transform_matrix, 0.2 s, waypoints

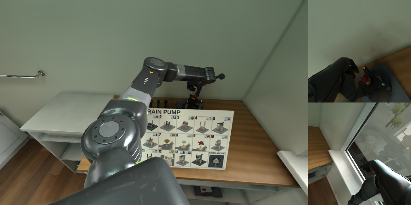R 442 -211 1308, 0 0 -100, 100 0 0, 96, tips 15 -12 123, 21 106 124, 4 106 125, -13 107 122, -28 104 102. L 553 566 993, 3 1 -100, -25 -97 -2, 13, tips 17 -27 106, 17 -67 108, 7 -43 74, -10 -41 65, -22 -39 58. Base. Head 65 41. Camera 28 78 1487, 32 69 -65, 91 -42 0
right matrix: 0.000 1.000 -0.001 0.442 1.000 0.000 -0.001 -0.211 -0.001 -0.001 -1.000 1.308; gripper: 0.096; thumb: 0.015 -0.012 0.123; index: 0.021 0.106 0.124; middle: 0.004 0.106 0.125; ring: -0.013 0.107 0.122; little: -0.028 0.104 0.102
left matrix: 0.967 -0.255 0.027 0.553 -0.255 -0.967 0.011 0.566 0.024 -0.018 -1.000 0.993; gripper: 0.013; thumb: 0.017 -0.027 0.106; index: 0.017 -0.067 0.108; middle: 0.007 -0.043 0.074; ring: -0.010 -0.041 0.065; little: -0.022 -0.039 0.058
base: 0.000 0.000 0.000
head: 1.136 0.712

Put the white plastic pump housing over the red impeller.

right matrix: 0.000 1.000 0.001 0.443 1.000 0.000 -0.002 -0.211 -0.002 0.001 -1.000 1.308
left matrix: 0.967 -0.255 0.026 0.553 -0.255 -0.967 0.011 0.566 0.022 -0.017 -1.000 0.999; index: 0.017 -0.066 0.108; ring: -0.010 -0.040 0.066; little: -0.021 -0.039 0.059
